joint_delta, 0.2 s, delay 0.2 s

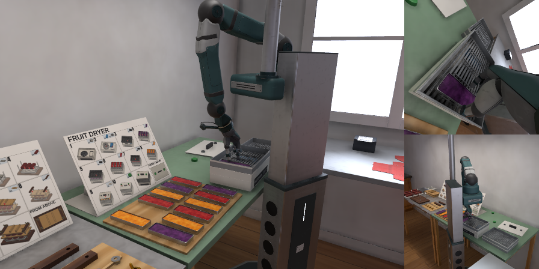R joints -82 64 128 20 147, 81 194 124, -32 6 -94, 31 -94 -16, 34, tips 15 13 125, 16 81 125, 6 43 73. Torso joints 948. Base. Camera -853 974 548, 81 -53 -26, -54 -84 2

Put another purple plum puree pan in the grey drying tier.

R575414496515357499t500499500i500500500m500500500 B500500500
